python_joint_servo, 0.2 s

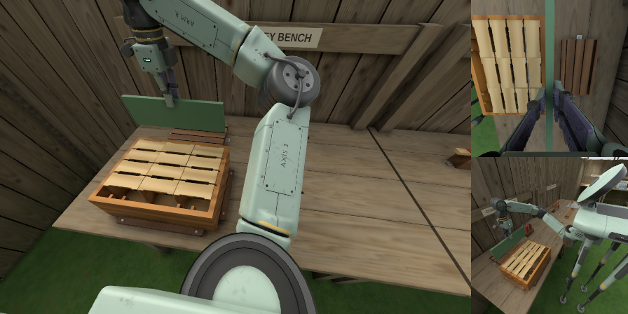R joints 14 114 -68 83 -67 113 -12, 648 269 274, 1 0 -100, 100 0 1, 12. Torso joints 611. Base. Head 8 49. Camera 234 11 518, 65 9 -75, 14 -99 0
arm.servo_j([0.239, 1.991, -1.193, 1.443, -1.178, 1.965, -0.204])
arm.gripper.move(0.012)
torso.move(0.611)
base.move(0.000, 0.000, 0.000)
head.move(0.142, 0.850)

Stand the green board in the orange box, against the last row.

arm.servo_j([0.282, 2.002, -1.138, 1.612, -1.089, 1.944, -0.049])
arm.gripper.move(0.000)
